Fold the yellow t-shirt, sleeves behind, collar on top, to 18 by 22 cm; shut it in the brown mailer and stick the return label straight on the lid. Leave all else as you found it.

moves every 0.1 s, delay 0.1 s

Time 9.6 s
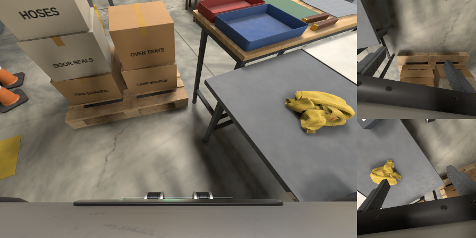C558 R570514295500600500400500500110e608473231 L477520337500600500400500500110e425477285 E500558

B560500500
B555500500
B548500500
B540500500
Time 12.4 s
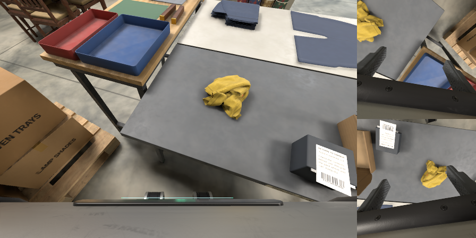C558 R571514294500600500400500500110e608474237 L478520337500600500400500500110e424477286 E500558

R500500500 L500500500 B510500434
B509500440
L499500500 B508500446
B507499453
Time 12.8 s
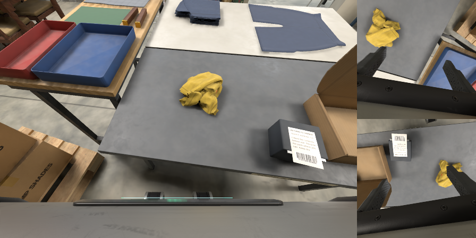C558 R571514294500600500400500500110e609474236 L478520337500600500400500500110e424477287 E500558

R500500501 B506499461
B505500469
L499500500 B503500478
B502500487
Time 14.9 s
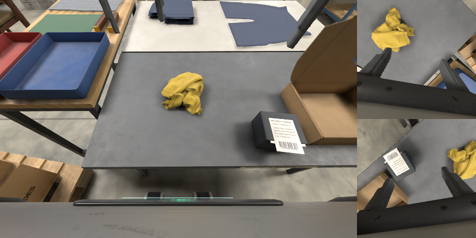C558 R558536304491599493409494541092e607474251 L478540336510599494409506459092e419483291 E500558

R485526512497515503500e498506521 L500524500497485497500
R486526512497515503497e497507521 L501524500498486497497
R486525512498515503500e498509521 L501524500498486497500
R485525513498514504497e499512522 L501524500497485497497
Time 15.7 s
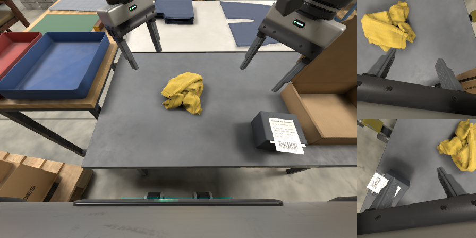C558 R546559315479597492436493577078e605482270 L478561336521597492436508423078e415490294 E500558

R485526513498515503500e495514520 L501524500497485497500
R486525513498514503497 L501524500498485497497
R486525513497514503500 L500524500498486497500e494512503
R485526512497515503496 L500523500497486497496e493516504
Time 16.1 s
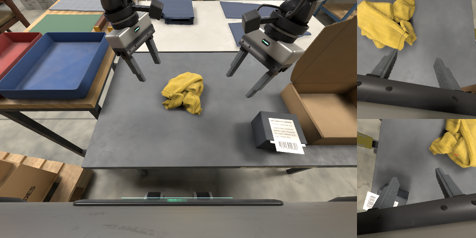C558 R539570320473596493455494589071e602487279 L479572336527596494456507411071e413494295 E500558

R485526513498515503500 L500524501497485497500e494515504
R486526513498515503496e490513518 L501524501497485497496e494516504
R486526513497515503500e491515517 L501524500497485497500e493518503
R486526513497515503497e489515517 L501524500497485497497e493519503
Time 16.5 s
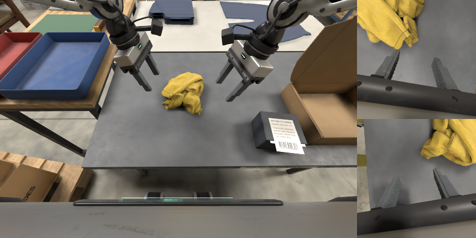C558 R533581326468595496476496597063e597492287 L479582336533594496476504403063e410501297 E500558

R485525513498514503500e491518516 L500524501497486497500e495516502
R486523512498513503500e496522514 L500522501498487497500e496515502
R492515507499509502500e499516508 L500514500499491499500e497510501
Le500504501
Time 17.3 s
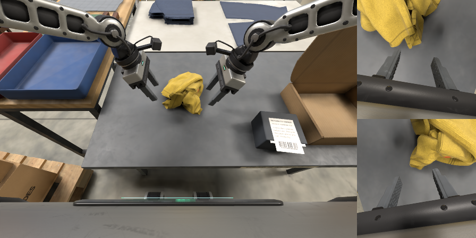C558 R526593332463593500500500600060e593501295 L479593337537593500500500400060e408509298 E500558

R503487500
R506475500
R508469500
R508469499
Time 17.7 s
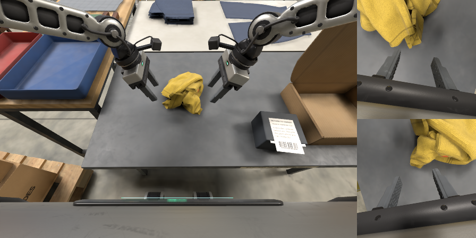C558 R528588332463593500500500600060e595499292 L479593336537593500500500400060e408509298 E500558

R507469500
R507471500
R505482500
R501494500
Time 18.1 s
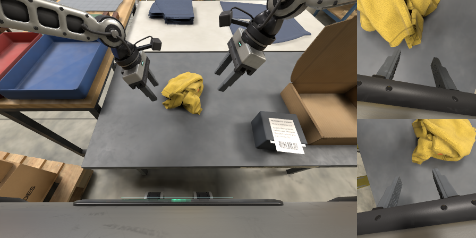C558 R531575332463593500500500600060e599494287 L479593337537593500500500400060e408509298 E500558

hold
hold
hold
R502500501
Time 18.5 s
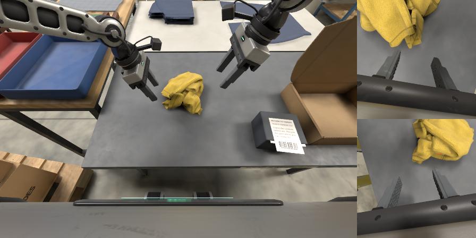C558 R531573332463593500500500600060e599493286 L479593337537593500500500400060e408509298 E500558

R504499502500501500500
R508497503501503500500
R512495504501504500500
R516494505502505500500
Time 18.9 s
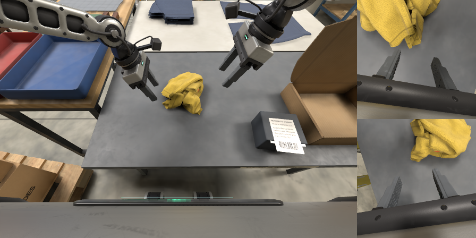C558 R534572333463593502502499600060e600493285 L479593337537593500500500400060e408509298 E500558

R519493506502507500500e508493487
R523491506502508500500e509491484
R526489506503509501500e511493482
R529489506503510502500e514495479
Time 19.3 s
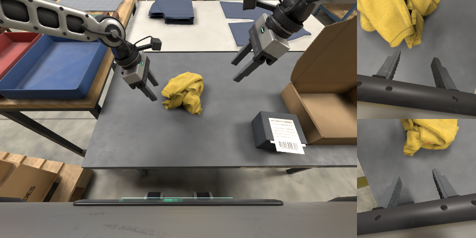C558 R543569335463592509513496599060e604491280 L479593337537593500500500400060e408509298 E500558

R531489505503511502500e514496477
R532488504503512503500e515497475
R533487503503513504500e516499473
R533488501503514505500e517502471
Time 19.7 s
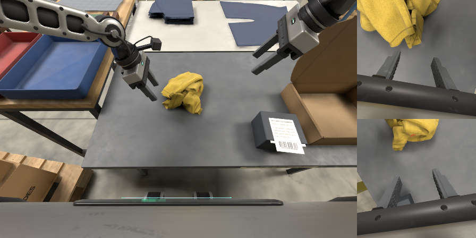C558 R556564337461590519530492595060e611489270 L479593337537593500500500400060e408509298 E500558

R532489500504514507500e517505469
R530490498504514508500e517508469
R527492496503513510500e516512470
R523494496503513511500e516516471
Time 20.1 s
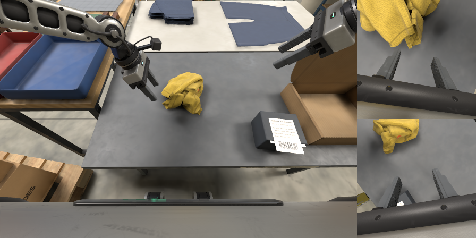C558 R569559337457584533550492586060e618492256 L479593337537593500500500400060e408509298 E500558

R518496496503512513500e515521473
R512498495502511514500e514524475
R506500496502509515500e513528478
R500501497502508516500e511531483
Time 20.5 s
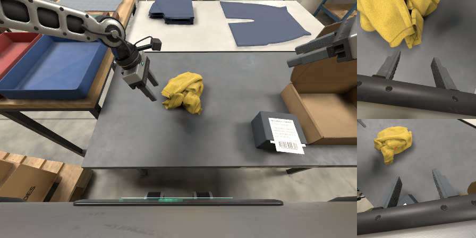C558 R576557335447573544565501576060e625500244 L479593337537593500500500400060e408509298 E500558

R494504497501506516500e509534487
R491507497500503514500e507534492
R489511498499499511500e505534499
R486514498498496508500e504535505
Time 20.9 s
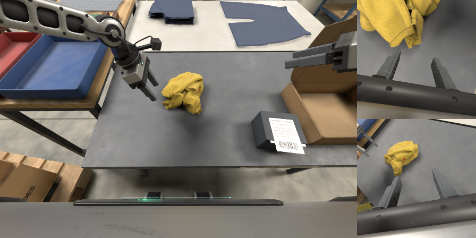C558 R574559334436559549568515572060e629514238 L479593337537593500500500400060e408509298 E500558

R482517498498495505500
R477517499498493503500e499532514 Le500500500
R472516499497490502500e497531519
R466513500498488501500e495527524
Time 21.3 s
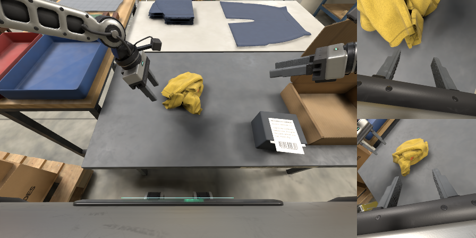C558 R566566333428556541561522577060e629529242 L479593337537593500500500400060e408509298 E500558

R464513499498488500500e493521527
R464511498499487498500e492514528
R464509498499486496500e490511531
R464508498499486495500e488506534
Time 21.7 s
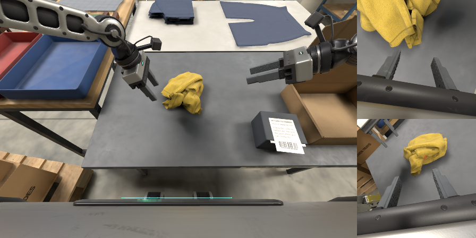C558 R550572333422557525545523586060e627538253 L479593337537593500500500400060e408509298 E500558

R466507497500486493500e487504533
R470506497501486492500e487499531
R473505496502487490500e487495529
R477505497502488489500e486490529
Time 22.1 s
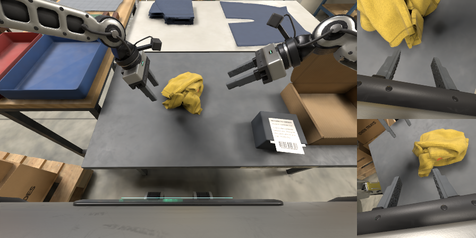C558 R536575331425566509528519594060e621540267 L479593337537593500500500400060e408509298 E500558

R480505497502489489500e486487527
R485504499503489489500e486487524
R488504499503490488500e486486522
R491504499503492488500e487485519
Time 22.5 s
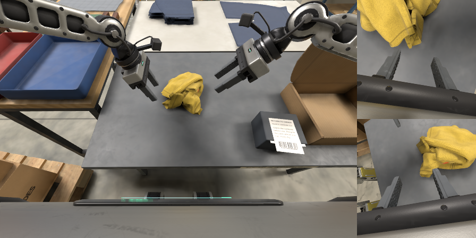C558 R528577330437577500514512598060e615535279 L479593337537593500500500400060e408509298 E500558

R494503501504493489500e488485516
R497502501504493489500e489485514
R499502502503494490500e489485513
R500501502503496491500
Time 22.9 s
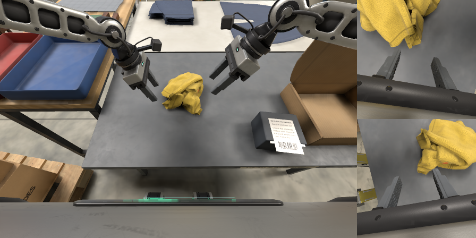C558 R526578331451587498505505600060e610529286 L479593337537593500500500400060e408509298 E500558

R501500503503497492500e492487507 Le500499500
R501500502502497494500
R501500502502498495500
R501500501501499496500e496492503
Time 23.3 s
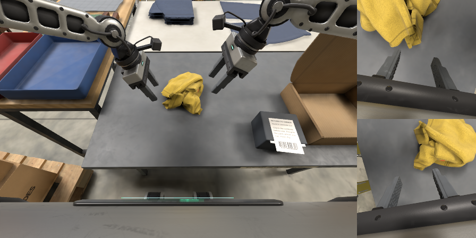C558 R526578332460592499500501600060e606524290 L479593337537593500500500400060e408509298 E500558

hold
hold
hold
hold
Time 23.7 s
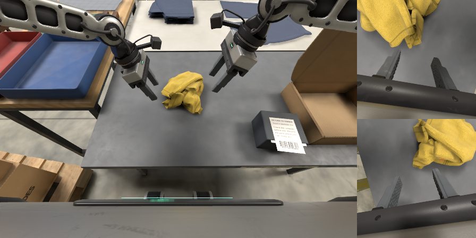C558 R526577332463593500500500600060e605521290 L479592337537593500500500400060e408509298 E500558

R497519501 L503508500500500500495
R494536501 L506517499500500500491
R493544500 L507521499
R493543501 L507519499500500500495
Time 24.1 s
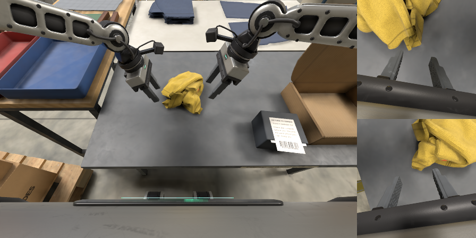C558 R524587332463593499500500600060e604524292 L481597336537593500500500400051e409510299 E500558

R493543501 L507519499
R493540501 L506519499e509506506
R494530500 L506517499e509507506
R495519500 L505514500e505511504
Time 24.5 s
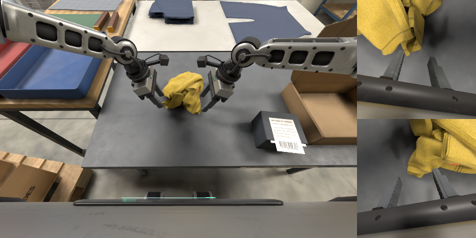C558 R521605332463593499500501600060e600533294 L484606336537593500500500400046e413515302 E500558

R495515500 L505514500e501515502
R494514501 L505514500e502513502
R494513500 L505514500
R495512500 L505513500
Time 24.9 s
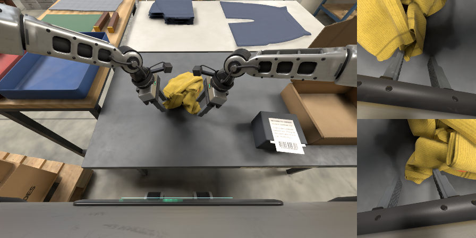C558 R519612333463593499500500600060e597537296 L486612336537593500500500400046e415521303 E500558

R497508500 L503508500
hold
hold
hold
hold
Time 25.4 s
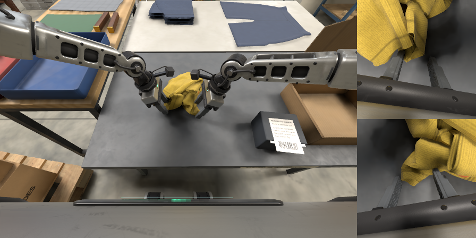C558 R518615333463593500500500600060e596539297 L487615336537593500500500400046e416523304 E500558

hold
R499502500 L501501500
R499503500 L503503500
hold
R499502500
hold
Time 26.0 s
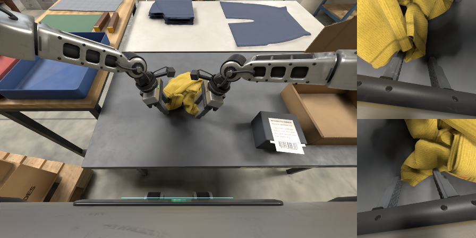C558 R518615333462593500500500600060e596539297 L488615336537593500500500400046e417523305 E500558

hold
hold
R500502499500499500490 L500501500500500500492
hold
hold
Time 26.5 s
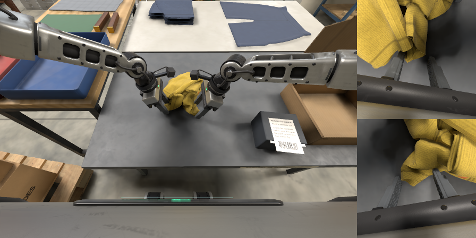C558 R518615333462593500500499600058e596539297 L488615336537593500500500400038e417523305 E500558

hold
R500501500499500500490 L500501500500500500492
hold
hold
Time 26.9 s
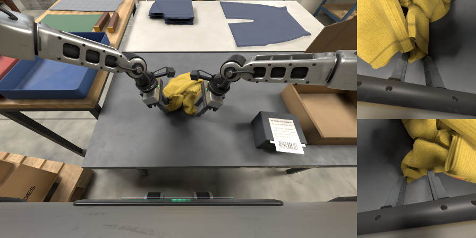C558 R518615333462593500499500600040e596539297 L488615336538593500500500400030e417523305 E500558

hold
R500501499500500499490 L500501500499500500493
hold
R500501500500500500497
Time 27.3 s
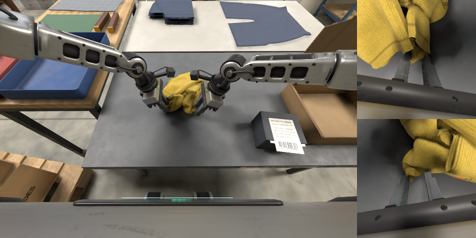C558 R518615333463593500499500600030e596539297 L488615336538593500500500400023e417523305 E500558

hold
hold
R500501501500500500490 L500501500500500500492
R500501501500500500490
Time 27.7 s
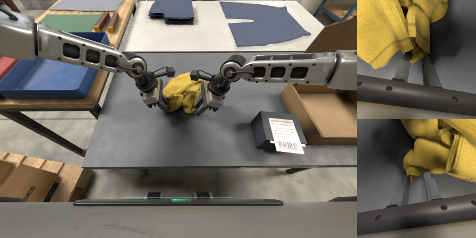C558 R518615332462593500499500600018e596539297 L488615336538593500500500400016e417523305 E500558

hold
R500501501500500500491 L500501500500500500492
L500501500500500500492
L500501500500500500504
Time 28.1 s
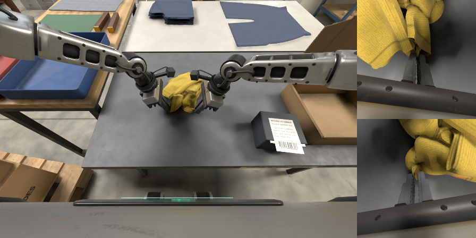C558 R518615333462593500499500600009e596539297 L488615336538593500500500400005e417523305 E500558

hold
R500501500500500500495 L500501500500500500495
hold
hold
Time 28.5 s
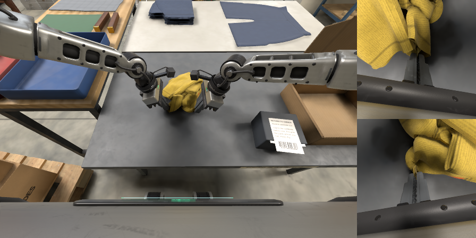C558 R518615333462593500499500600004e596539297 L488615336538593500500500400003e417523305 E500558

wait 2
R501490501 L497490501
R503480502 L494479501
R504474502 L493473501
R504473503 L493474500
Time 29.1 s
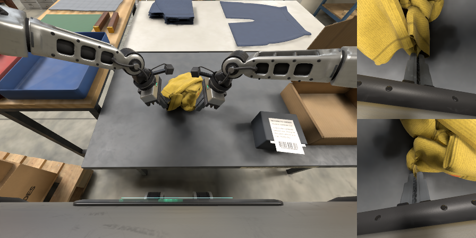C558 R518611333462593500499500600004e597537296 L487611336538593500500500400003e415521303 E500558

R504474502 L493474501
R504474503 L493474501
R504474502 L494474501
R504473502 L494474501
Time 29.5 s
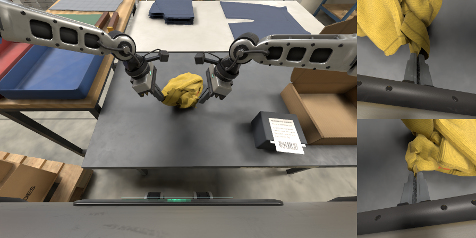C558 R520600334462593500499500600004e599532295 L483600336538593500500500400003e410515301 E500558

R504469503500500501500 L493469502500500499500
R504464503500500503500e507484496 L493463502499500497500
R504461502500500504500 L493461501499500497500
R505461502500500503500 L493462501500500497500e489486488
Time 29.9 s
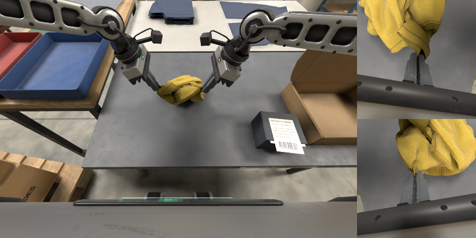C558 R522587335461592500499500600004e602526294 L481586337540592500500500400003e405510297 E500558

R504462502500500503500 L493462501500500497500e490486488
R504461503500500503500 L493461501500500496500
R504461503500500504500 L493461501500500496500
R504461503500500504500 L493461501500500497500
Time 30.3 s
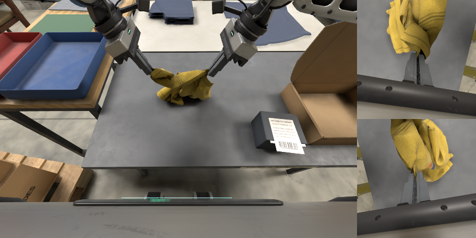C558 R524570336456590500500499600004e605521291 L478570337544590500501500400003e400504291 E500558

R505462503500500503500 L493461502500500497500
R505461503500500503500 L493461502500500497500
R504461502500500503500e500485497 L493462501499500496500e497490492
R504461502499500503500 L494462501499500496500
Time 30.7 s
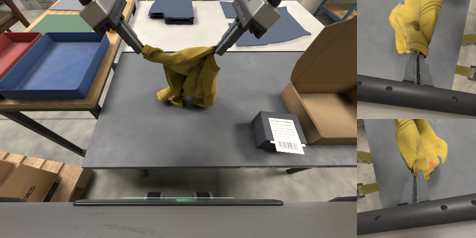C558 R526553337452587500500499600004e606516289 L474553338548588501501500400003e397500287 E500558

R504461502500500504500 L493461501500500497500
R504461503500500504500 L493461502500500497500
R505462503500500503500 L493461502500500497500
R504462503500499503500 L493461502500501497500
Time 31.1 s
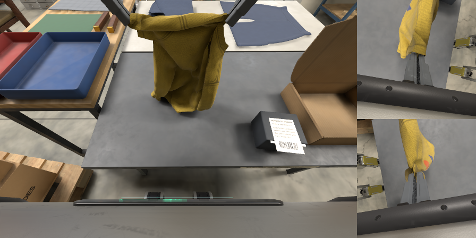C558 R528536338447585500500500600004e605510289 L471536338553585500501500400003e396496284 E500558

R504461502500500504500 L493462501500500497500e503489496
R504463502500500503500 L494464501500500497500e503489496
R503477501500500502500 L496477500500500498500e502493498
hold
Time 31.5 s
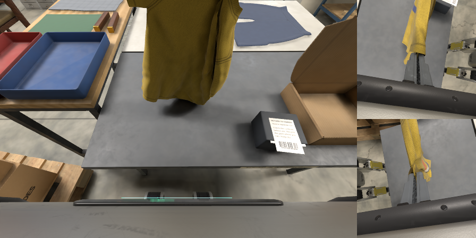C558 R529519339443582500499500600004e603505289 L469519339557582500500500400003e397492282 E500558

R501500501
hold
hold
E500494
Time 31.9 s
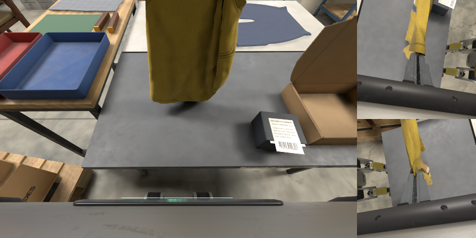C558 R530518339442582500499500600004e602504289 L468517339558582500500500400003e397492282 E500558

E500473
E500443
E500416
E500405
